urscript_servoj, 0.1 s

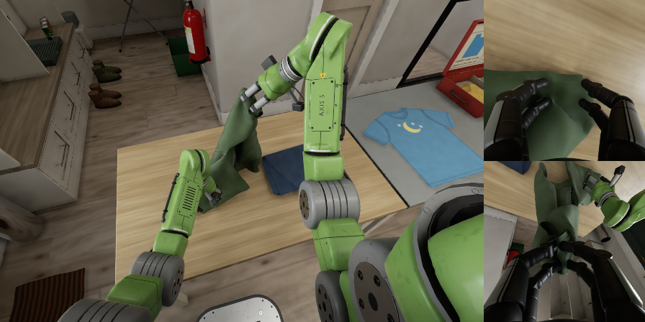R joints 11 2 76 61 152 148 3, 588 -170 1235, 42 43 -80, -60 79 11, 0, tips 19 -12 146, 18 0 139, -18 8 144, -18 -8 144. L joints -22 20 6 71 140 119 92, 517 16 852, -1 0 -100, -34 94 0, 49, tips 18 33 147, 18 -33 147, -18 -33 147, -18 33 147. Torso joints 813. Base. Camera 106 -20 1651, 57 -15 -81, -25 -97 0
servoj([0.1926, 0.0414, 1.3267, 1.0570, 2.6552, 2.5904, 0.0546]) # right
rq_move(255) # right
set_thumb([0.019, -0.012, 0.146]) # right
set_index([0.018, 0.000, 0.139]) # right
set_middle([-0.018, 0.008, 0.144]) # right
set_ring([-0.018, -0.008, 0.144]) # right
servoj([-0.3912, 0.3546, 0.0980, 1.2313, 2.4407, 2.0822, 1.6063]) # left
rq_move(155) # left
set_thumb([0.018, 0.033, 0.147]) # left
set_index([0.018, -0.033, 0.147]) # left
set_middle([-0.018, -0.033, 0.147]) # left
set_ring([-0.018, 0.033, 0.147]) # left
set_torso([0.813])
set_base([0.000, 0.000, 0.0000])

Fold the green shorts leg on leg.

servoj([0.1939, 0.0404, 1.3269, 1.0596, 2.6581, 2.5902, 0.0549]) # right
set_thumb([0.018, 0.020, 0.125]) # right
set_index([0.018, -0.030, 0.118]) # right
set_middle([-0.018, -0.033, 0.112]) # right
set_ring([-0.018, 0.031, 0.114]) # right
servoj([-0.3919, 0.3531, 0.0922, 1.2305, 2.4505, 2.0598, 1.6196]) # left
